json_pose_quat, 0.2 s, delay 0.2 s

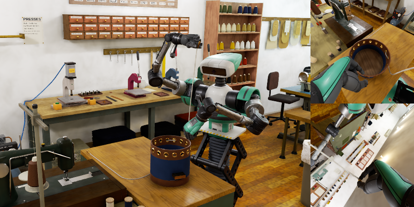R 396 49 1563, 65 76 -5, -76 64 -11, 0, tips 16 37 124, 16 55 126, 7 45 63, -10 43 56, -22 42 51. L 528 127 1112, -50 -17 -85, -75 57 33, 8, tips 15 -30 125, 15 -64 126, 7 -43 74, -10 -40 66, -22 -39 60. Base. Camera 1899 1003 1708, -75 -61 -25, -64 77 2
{"right": {"position": [0.396, 0.049, 1.563], "rotation": [0.641, -0.340, 0.639, 0.253], "gripper": 0.000, "thumb": [0.016, 0.037, 0.124], "index": [0.016, 0.055, 0.126], "middle": [0.007, 0.045, 0.063], "ring": [-0.010, 0.043, 0.056], "little": [-0.022, 0.042, 0.051]}, "left": {"position": [0.528, 0.127, 1.112], "rotation": [0.272, 0.460, -0.844, -0.048], "gripper": 0.008, "thumb": [0.015, -0.030, 0.125], "index": [0.015, -0.064, 0.126], "middle": [0.007, -0.043, 0.074], "ring": [-0.010, -0.040, 0.066], "little": [-0.022, -0.039, 0.060]}, "base": [0.000, 0.000, 0.000]}

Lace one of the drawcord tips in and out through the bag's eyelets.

{"right": {"position": [0.401, 0.039, 1.444], "rotation": [0.556, -0.319, 0.754, 0.144], "thumb": [0.017, 0.046, 0.121], "index": [0.018, 0.045, 0.122], "ring": [-0.010, 0.043, 0.055], "little": [-0.021, 0.042, 0.051]}, "left": {"position": [0.521, 0.098, 1.095], "rotation": [0.267, 0.373, -0.886, -0.066], "thumb": [0.015, -0.031, 0.125], "little": [-0.021, -0.039, 0.059]}}
